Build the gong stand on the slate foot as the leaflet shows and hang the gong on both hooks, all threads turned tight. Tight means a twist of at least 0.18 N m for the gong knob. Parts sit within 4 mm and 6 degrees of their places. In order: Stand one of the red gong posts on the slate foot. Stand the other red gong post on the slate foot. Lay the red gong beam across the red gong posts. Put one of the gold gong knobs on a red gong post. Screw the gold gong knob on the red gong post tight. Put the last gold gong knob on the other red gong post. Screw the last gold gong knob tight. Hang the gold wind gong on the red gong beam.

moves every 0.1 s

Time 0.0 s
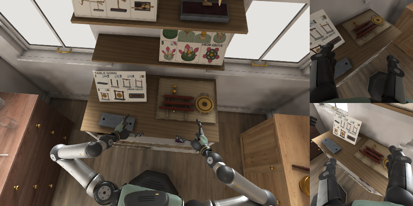C566 R549760318461549578584483552126t500425645i523574647m500574647r477574647e635753227 L465776330553564556570505429126t500576645i523426647m500426647r477426647e365764285

R500499499 L500499499
L491499508495501495500
L476497524488503488500e473508459
L463495533486501484500e473503452
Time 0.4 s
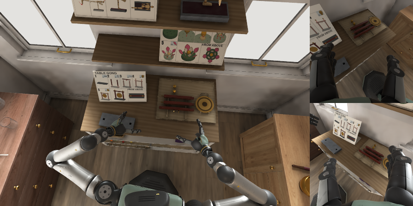C566 R549760318461549578584483552126t500425645i523574647m500574647r477574647e635753227 L459775336561564548568489428126t500576645i523426647m500426647r477426647e359765277

L457495532488497484500
L456496526491492487500
L455497521492488490500
R501500498 L454497516493486492500
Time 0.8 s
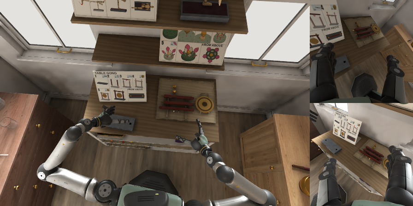C566 R549760318461549578584483552126t500425645i523574647m500574647r477574647e635753227 L439773348566558547572466440126t500576645i523426647m500426647r477426647e352764261

L453497514494485493500
L464498509495489495500
L483498503498495497500
hold
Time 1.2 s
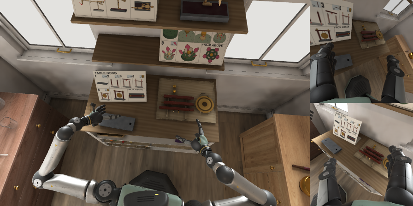C566 R549760318461549578584483552126t500425645i523574647m500574647r477574647e635753227 L427772351564557552577458451126t500576645i523426647m500426647r477426647e350762252

hold
hold
L501499499
hold
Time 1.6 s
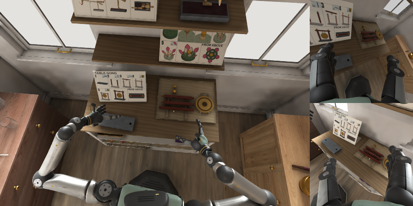C566 R549760318461549578584483552126t500425645i523574647m500574647r477574647e635753227 L427773351564557552577458451126t500576645i523426647m500426647r477426647e350762252

B502505501
B505513502
B508523504
B511531505
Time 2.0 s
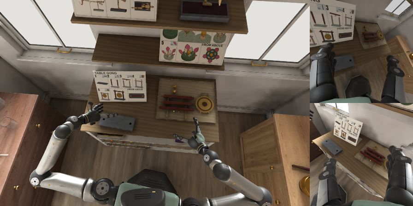C566 R543760322460549578583484553126t500425645i523574647m500574647r477574647e630753231 L421772354563557553578459452126t500576645i523426647m500426647r477426647e345762254

B514539506
B516546508
B518552509
B519556509
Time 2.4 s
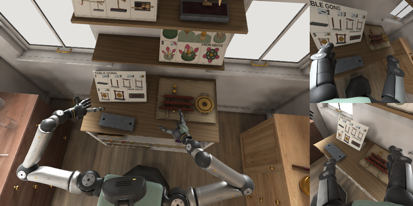C566 R520760335458549576582483555126t500425645i523574647m500574647r477574647e612753245 L398772364562557554578458454126t500576645i523426647m500426647r477426647e327762262

B521560510
B522563511
L499500499 B522564511
B522565511
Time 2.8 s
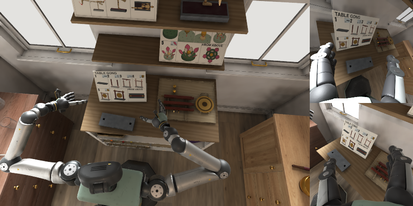C566 R490760351456549575580483558126t500425645i523574647m500574647r477574647e586753264 L367773376560557556580458457126t500576645i523426647m500426647r477426647e300762271

B523565511
B522562510
B520558510
B519553509
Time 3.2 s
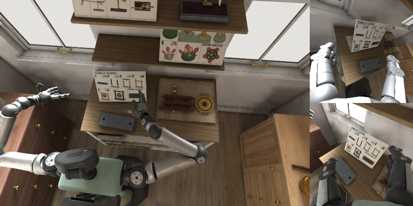C566 R458760367454549573578483560126t500425645i523574647m500574647r477574647e553753285 L334773388558557558581458459126t500576645i523426647m500426647r477426647e268762281

B517548508
B514541507
B512534506
B509525504
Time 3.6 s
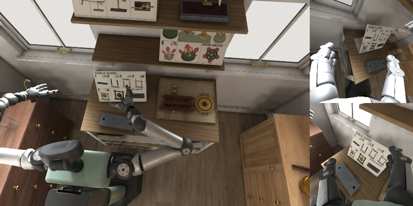C566 R443760374452549573577483562126t500425645i523574647m500574647r477574647e541753293 L318773393557557559582458461126t500576645i523426647m500426647r477426647e255762285

B506517503
B503508501
hold
hold
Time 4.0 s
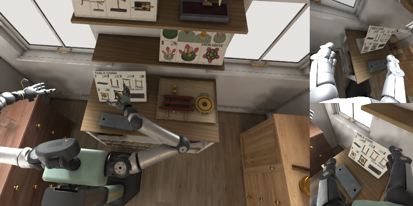C566 R440760375452549573577483562126t500425645i523574647m500574647r477574647e536754295 L315773394557557559582458461126t500576645i523426647m500426647r477426647e250762286

hold
hold
hold
hold
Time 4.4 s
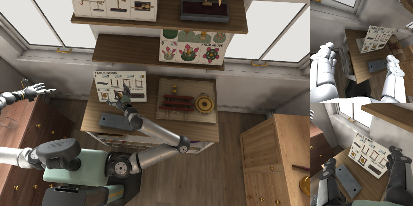C566 R440760375452549573577483562126t500425645i523574647m500574647r477574647e536753296 L315773394557557559582458461126t500576645i523426647m500426647r477426647e251762286

hold
hold
R512505512497506510500t500502500i500498500m500498500r500498500
R522512525494512519500t500506500i500494500m500494500r500494500
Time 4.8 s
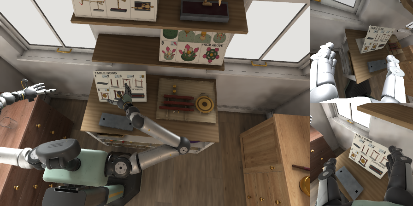C566 R443762379452547574582493557126t500426645i523572647m500572647r477572647e537755295 L315773394557557559582458461126t500576645i523426647m500426647r477426647e251762286

R527515531493515523500t500509500i500491500m500491500r500491500
R526514530494515523500t500510500i500490500m500490500r500490500
R525514528494515523500t500510499i500490499m500490499r500490499
R525514526495516523500t500508499i500490499m500490499r500490499
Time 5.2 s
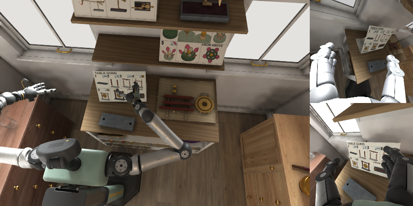C566 R454769393455539580589528536104t500438645i523559647m500559647r477559647e539763288 L315773394557557559582458461126t500576645i523426647m500426647r477426647e251762286

R524515525496517522500t500506500i500490500m500490500r500490500
R524515524497517522500t500506500i500490500m500490500r500490500
R524515523498517522500t500507500i500489500m500489500r500489500
R524516522498517522500t500508500i500488500m500488500r500488500
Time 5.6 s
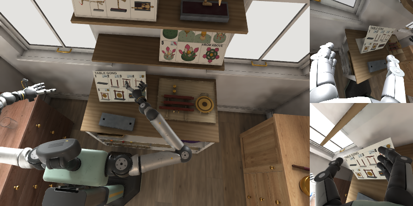C566 R464776404466530589580558512085t500444645i523547646m500547646r477547646e540767285 L315773394557557559582458461126t500576645i523426647m500426647r477426647e251762286

R522516520498517522500t500509500i500488500m500488500r500488500
R522516519499518521500t500509500i500488500m500488500r500488500
R521515518499518521500t500509500i500488500m500488500r500488500
R521516516500518521500t500510499i500488500m500488500r500488500
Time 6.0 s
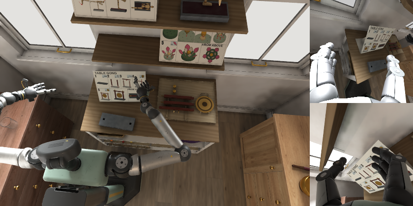C566 R474782413482523596558581491061t500454645i523533647m500533647r477533647e540771286 L315773394557557559582458461126t500576645i523426647m500426647r477426647e251762286

R520517514501519521500t500510499i500494500m500494500r500494500e498506510
R520517513501519521500t500510500i500495500m500495500r500495500e497508512
R520515512501519520500t500510500i500496500m500496500r500496500
R519518511501519520500t500511500
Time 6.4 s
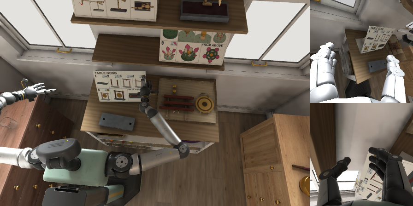C566 R483790419503520598526594480043t500465645i523526647m500526647r477526647e538775291 L315773394557557559582458461126t500576645i523426647m500426647r477426647e251762286

R518517510502520521500t500503500
R518517508503520520500t500511497i500493498m500493498r500493498
R518517507504520519500t500502500i500499500m500499500r500499500
R517518506504519519500t500504500i500501500m500501500r500501500
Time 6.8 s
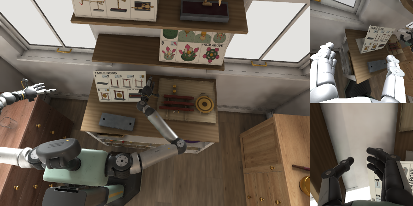C566 R492798423526520594491598482032t500472644i523522646m500522646r477522646e535781298 L315773394557557559582458461126t500576645i523426647m500426647r477426647e251762286

R518518506504520520500t500505499i500499500m500499500r500499500
R518518506505520520500t500515496i500493498m500493498r500493498
R517518505506520519500t500501501i500501501m500501501r500501501
R518519505506520518500i500504501m500504501r500504501
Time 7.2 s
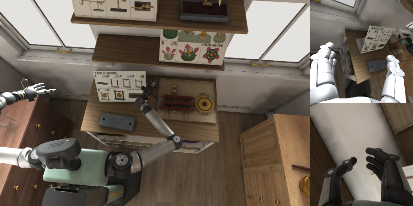C566 R500807425547524585459591497024t500479643i523521646m500521646r477521646e531788305 L315773394557557559582458461126t500576645i523426647m500426647r477426647e251762286

R518518504506521518500
R517518503506521518500
R516518503507521517500i500501500m500501500r500501500
R517518503507521516500
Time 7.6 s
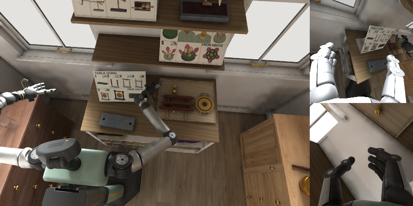C566 R508815427565531570440577522032t500474645i523524647m500524647r477524647e524795313 L315773394557557559582458461126t500576645i523426647m500426647r477426647e251762286

R517518503507521517500
R517519502507521517500
R516519500508522516500
R515518500508522516500
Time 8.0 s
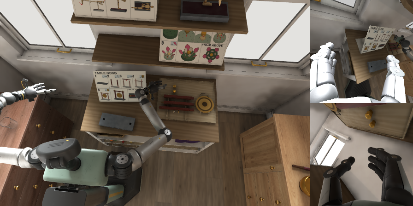C566 R515824428575542551435556550033t500474645i523524647m500524647r477524647e516802320 L315773394557557559582458461126t500576645i523426647m500426647r477426647e251761286

R514518500507522516500
R515518499507522516500
R515517498508522515500
R515518496507522515500
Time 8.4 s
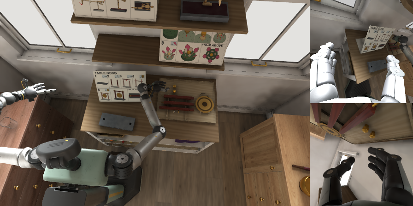C566 R521832427577555530445535576033t500474645i523524647m500524647r477524647e507807326 L315773394557557559582458461126t500576645i523426647m500426647r477426647e251761286

R514517496507522515500
R514517495507523516500
R514516495507523515500
R514516494507523515500
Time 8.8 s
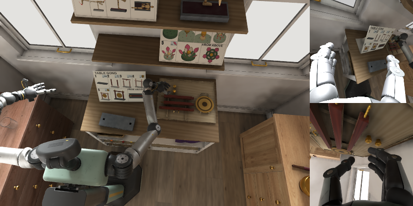C566 R527840425570571511470516594033t500474645i523524647m500524647r477524647e498810331 L315773394557557559582458461126t500576645i523426647m500426647r477426647e251761286

R513515493507522515500
R513515492507522514500
R513515492507522514500
R512514492506521513500
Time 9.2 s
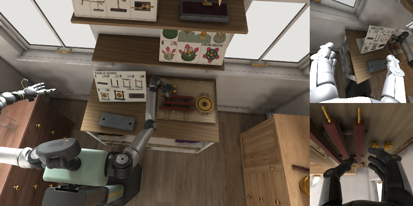C566 R532847422554584498501502600033t500474645i523524647m500524647r477524647e491808336 L315773394557557559582458461126t500576645i523426647m500426647r477426647e251761286

R507508494504513508500
R503502497
hold
hold
hold
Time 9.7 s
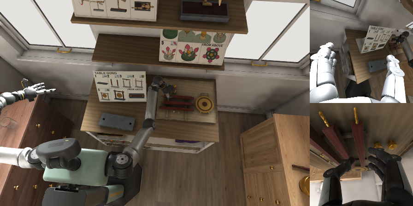C566 R533849422550586496509500600033t500474645i523524647m500524647r477524647e489807338 L315773394557557559582458461126t500576645i523426647m500426647r477426647e251761286

hold
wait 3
R501499497
hold
R501499498
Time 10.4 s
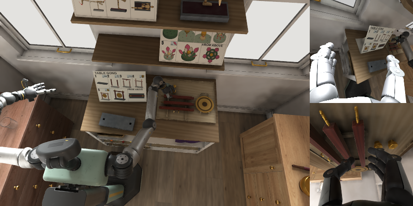C566 R534849421550586496509500600033t500474645i523524647m500524647r477524647e489807338 L315773394557557559582458461126t500576645i523426647m500426647r477426647e251761286

hold
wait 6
R505512498500500501500
R510524498
R510526498500499500500
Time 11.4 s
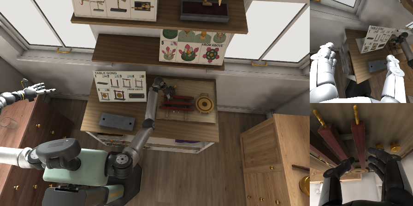C566 R536854421549587495509500600033t500474645i523524647m500524647r477524647e488808338 L315773394557557559582458461126t500576645i523426647m500426647r477426647e251761286

R509520498
R508515498
R507511498
R504506499
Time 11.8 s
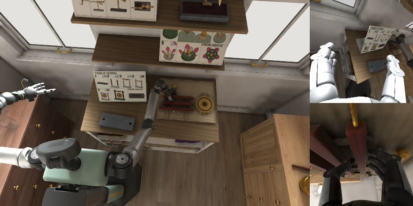C566 R539862421550587496508500600033t500474645i523524647m500524647r477524647e486809338 L315773394557557559582458461126t500576645i523426647m500426647r477426647e251761286

R502501499
hold
Rt500502500i500499500m500498500r500498500
Rt500505500i500495500m500495500r500495500
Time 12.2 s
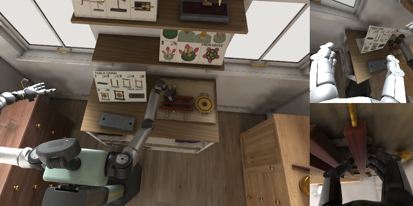C566 R539862421550587496508500600031t500475645i523524646m500524647r477524647e486809338 L315773394557557559582458461126t500576645i523426647m500426647r477426647e251761286

Rt500505500
Rt500505500i500495500m500495500r500495500
Rt500505500i500495500m500495500r500495500
Rt500506500i500495500m500495500r500495500
Rt500501500i500499500m500499500r500499500
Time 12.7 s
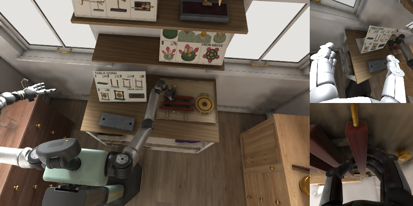C566 R539862421550587496508500600021t500480646i523518647m500518647r477518647e486809338 L315773394557557559582458461126t500576645i523426647m500426647r477426647e251761286

Rt500512495i500495498m500495498r500495498
Rt500523489i500489495m500489495r500489495
Rt500530484i500484494m500484494r500484494
R500498498i500485494
R500492498i500485494m500484494r500484494
R501484498
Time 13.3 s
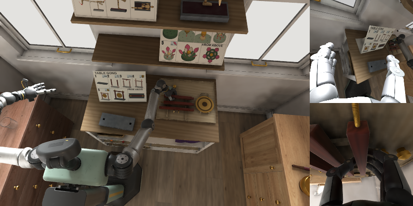C566 R539861421550587496508500600018t500482644i523517646m500518646r477517646e487809338 L315773394557557559582458461126t500576645i523426647m500426647r477426647e251761286

R501472499
R500462499
R501457499
R501459498
